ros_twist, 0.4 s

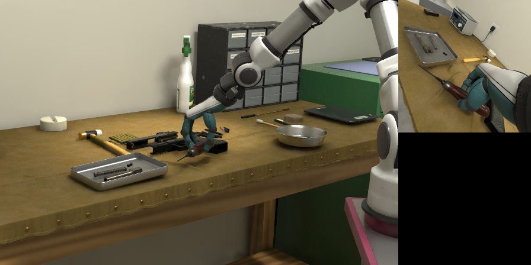R 730 -442 50, 1 2 -100, 97 -25 0, 24, tips 15 25 124, 20 64 125, 4 63 125, -13 63 121. Camera 594 1193 501, 8 -97 -25, -100 -9 3

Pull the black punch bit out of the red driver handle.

twist: {linear: {x: 0.003, y: -0.008, z: -0.033}, angular: {x: 0.00, y: 0.00, z: -0.03}}
gripper: {position: 0.009}
thumb: {thumb_x: 0.000, thumb_y: 0.000, thumb_z: 0.000}
index: {index_x: 0.000, index_y: 0.000, index_z: 0.000}
middle: {middle_x: 0.000, middle_y: 0.000, middle_z: 0.000}
ring: {ring_x: 0.000, ring_y: 0.000, ring_z: 0.000}
